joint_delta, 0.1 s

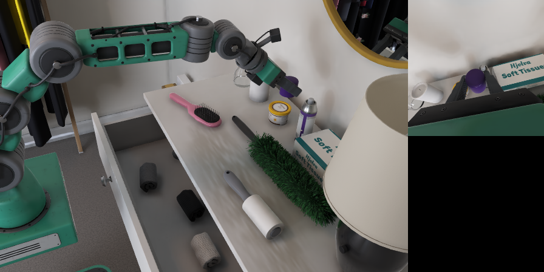R joints 6 21 18 61 -3 31 -1, 809 -61 375, 76 -3 -65, -4 -100 0, 45. Torso joints 507. Camera 213 -820 967, 32 70 -64, 92 -40 1

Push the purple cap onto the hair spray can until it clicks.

R507621451376504547502490
